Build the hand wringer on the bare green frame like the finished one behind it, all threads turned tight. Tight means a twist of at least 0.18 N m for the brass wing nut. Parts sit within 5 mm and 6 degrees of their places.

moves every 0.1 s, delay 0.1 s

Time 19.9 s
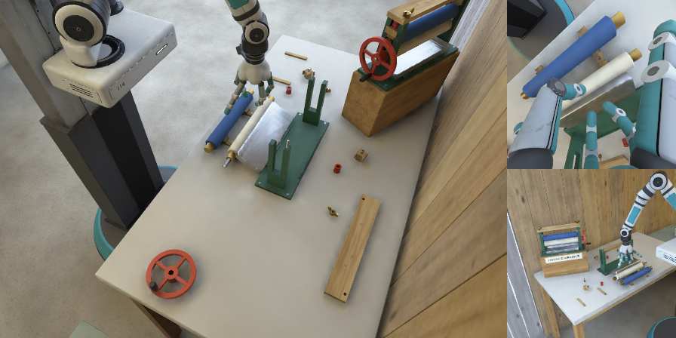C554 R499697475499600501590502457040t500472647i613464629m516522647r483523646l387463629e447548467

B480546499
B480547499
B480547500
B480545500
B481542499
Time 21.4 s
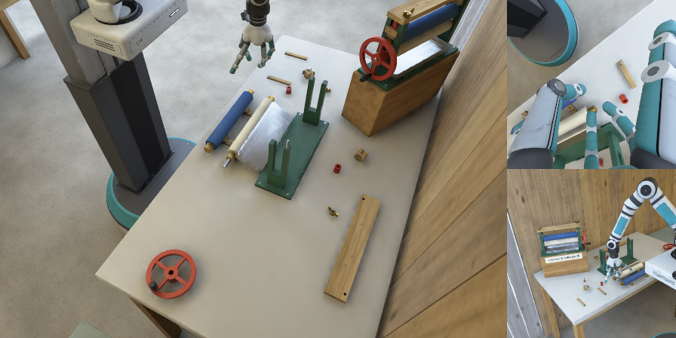C554 R501697520499600501590502456040t500472647i613464629m516522647r483523646l387463629e449548512

hold
hold
hold
R499500485499500498500
R499502469498500497500
R499504454498500495500
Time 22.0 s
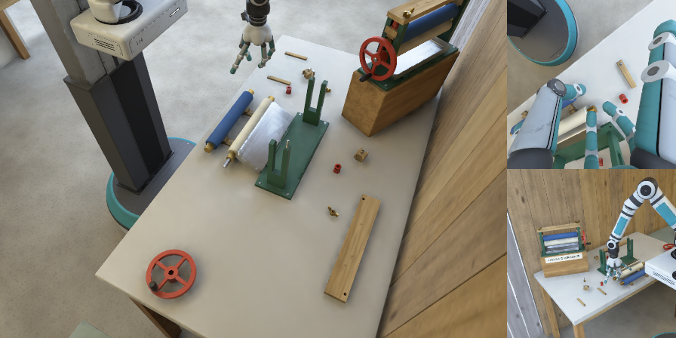C554 R501698516500600500590500456040t500472647i613464629m516522647r483523646l387463629e449548509

R499505445497500494500
R498505439497500493500
R499505438497500493500
R499505437496500494500
R499505438496500494500
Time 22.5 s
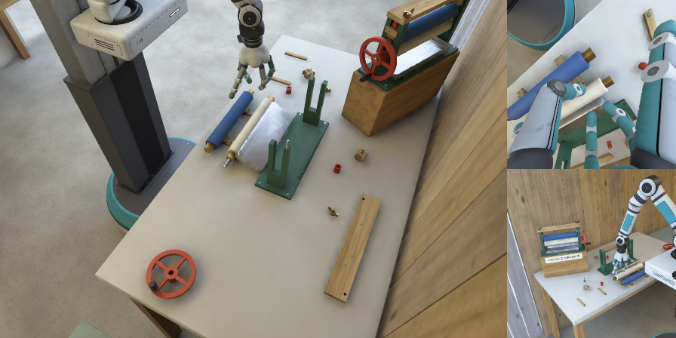C554 R502701486511599496589488457040t500472647i613464629m516522647r483523646l387463629e448548494

R499505439496500494500
R499505442496500494500
R499504452497500494500
R500502465498500495500
R500500480
